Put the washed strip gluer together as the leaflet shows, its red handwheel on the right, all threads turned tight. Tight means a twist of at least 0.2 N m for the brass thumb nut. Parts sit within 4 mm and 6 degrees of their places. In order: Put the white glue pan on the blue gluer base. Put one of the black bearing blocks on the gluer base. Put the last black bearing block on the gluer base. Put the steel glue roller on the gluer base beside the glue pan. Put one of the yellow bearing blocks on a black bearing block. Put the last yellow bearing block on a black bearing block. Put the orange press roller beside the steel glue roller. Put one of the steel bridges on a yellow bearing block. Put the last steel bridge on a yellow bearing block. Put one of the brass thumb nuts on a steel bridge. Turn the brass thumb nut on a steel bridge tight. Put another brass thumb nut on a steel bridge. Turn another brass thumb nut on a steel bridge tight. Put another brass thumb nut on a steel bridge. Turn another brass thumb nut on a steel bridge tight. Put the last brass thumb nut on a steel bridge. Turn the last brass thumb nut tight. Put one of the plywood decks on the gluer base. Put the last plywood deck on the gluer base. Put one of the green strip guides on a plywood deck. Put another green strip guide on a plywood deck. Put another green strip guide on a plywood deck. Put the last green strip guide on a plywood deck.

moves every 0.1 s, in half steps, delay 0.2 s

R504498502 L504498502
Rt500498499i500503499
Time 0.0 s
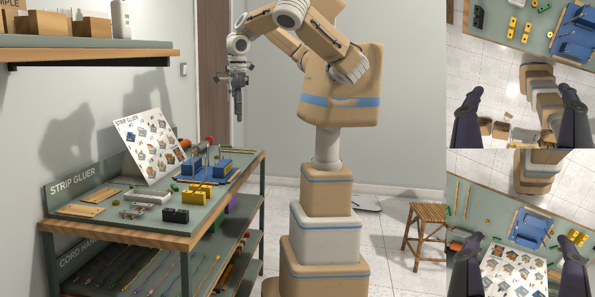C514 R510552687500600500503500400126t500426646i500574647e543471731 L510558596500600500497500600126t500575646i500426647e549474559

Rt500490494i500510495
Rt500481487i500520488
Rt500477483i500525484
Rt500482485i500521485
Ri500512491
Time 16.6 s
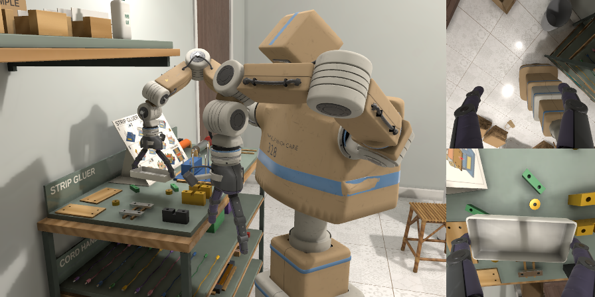C514 R434612608500600500585500448126t500414639i500587638e481515632 L499593439500600500457500590126t500575646i500426647e546517415

R562470585503552499500
R562470585501552498500
R563470583501552498500e572484530
R564468586503552497500e572470515
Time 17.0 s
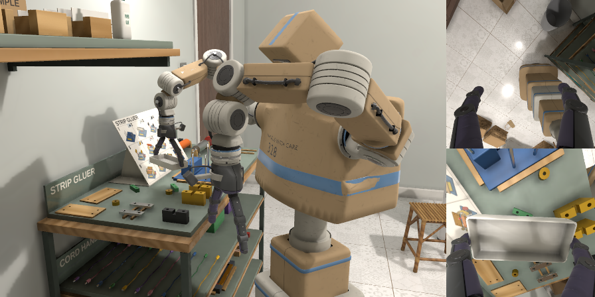C514 R447606626499600499561500420126t500414639i500587638e497517647 L499593439500600500457500590126t500575646i500426647e546517415

R566466587503552497500e571474512
R564468586501552498500e569484513
R561470584501552498500
R561470584501552498500
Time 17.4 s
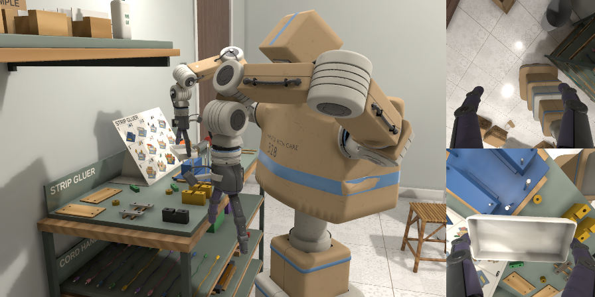C514 R460600643500600499528499404126t500414639i500587638e514512651 L499593439500600500457500590126t500575646i500426647e546517415

R561470584503552499500
R560476582503550499500
R557488574501546498500
R538516548500530500500
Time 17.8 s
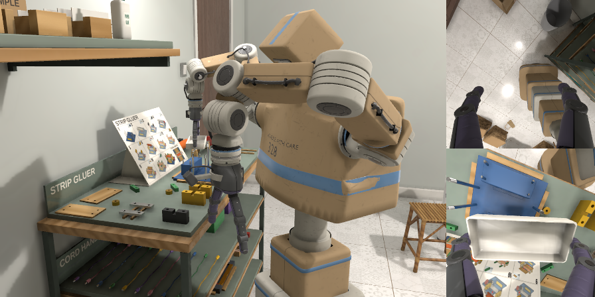C514 R472595661500600499490499401126t500414639i500587638e525510651 L499593439500600500457500590126t500575646i500426647e546517415

R520536524502514501500
R507532508
R504516502
R503506497
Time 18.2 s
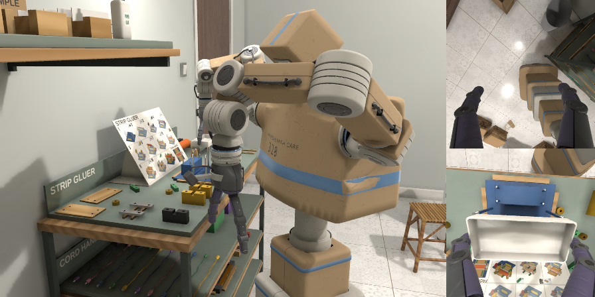C514 R479599670500600499471499404126t500414639i500587638e528513653 L499593439500600500457500590126t500575646i500426647e546517415

R503502497
R503500499
hold
hold
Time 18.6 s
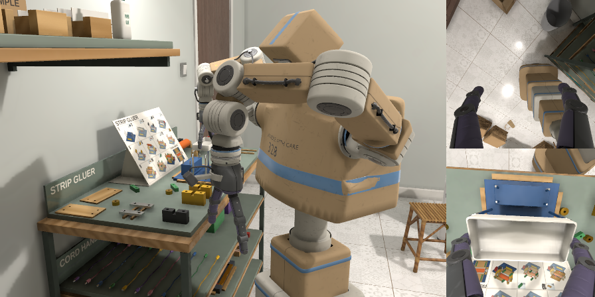C514 R479601670500600499471500404126t500414639i500587638e529514654 L499593439500600500457500590126t500575646i500426647e546517415

R503496499500502500500
hold
R503496499500500500500
R503500499
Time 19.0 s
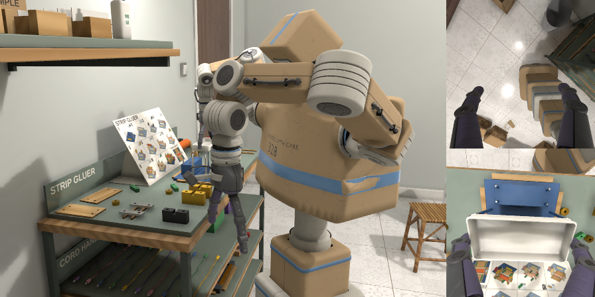C514 R479601670500600499471500404126t500414639i500587638e528514654 L499593439500600500457500590126t500575646i500426647e546517415

R503518499
R503538499501500503500
R503552499
R504558500
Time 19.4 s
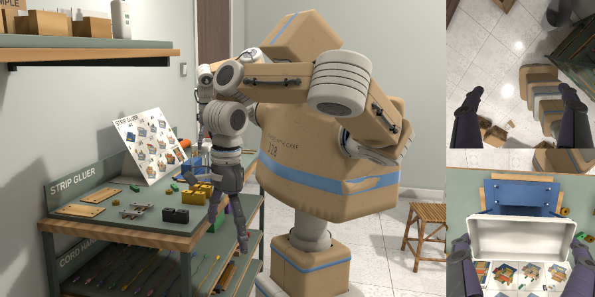C514 R479604670501600499471500404126t500414639i500587638e528517655 L499593439500600500457500590126t500575646i500426647e546517415

R504564500
R503562499
R503552499
R503536499
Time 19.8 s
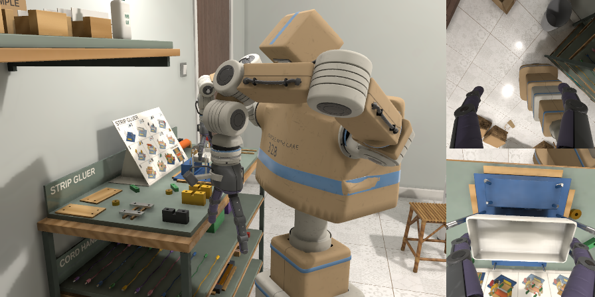C514 R479618670500600500471499404126t500414639i500587638e526523658 L499593439500600500457500590126t500575646i500426647e546517415

R503522497
R503512499
R503506499
R501502498
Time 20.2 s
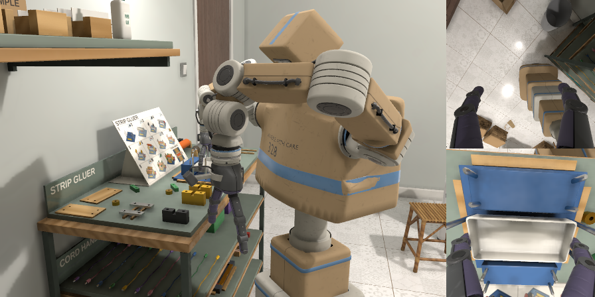C514 R479625670500600500471500404126t500414639i500587638e525526659 L499593439500600500457500590126t500575646i500426647e546517415

R503500499
R503498499
hold
hold
